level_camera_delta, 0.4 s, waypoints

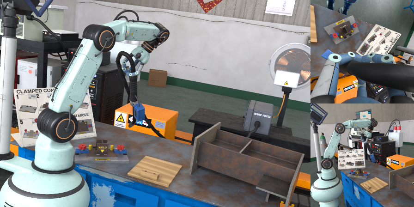R -105 294 1572, -54 84 -2, -68 -42 61, 0, tips 0 -8 133, 4 2 132, -6 1 132. Base. Camera 1624, 3 26 96, 99 -13 0

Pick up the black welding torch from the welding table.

R500494498505499498510t500516488i483491483m519491483 B489492499
